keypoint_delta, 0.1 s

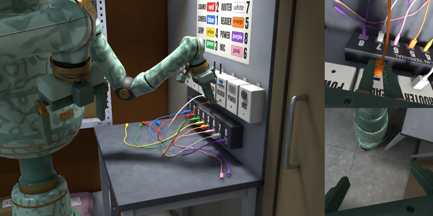R -176 229 627, -12 93 34, 72 -16 68, 110. L 173 344 1193, 35 93 12, -28 -2 96, 16. Base. Camera 1394, 0 30 95, 100 2 0

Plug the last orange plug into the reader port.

R500500501499500499499500499 L504500506504501483495501514 B500500500
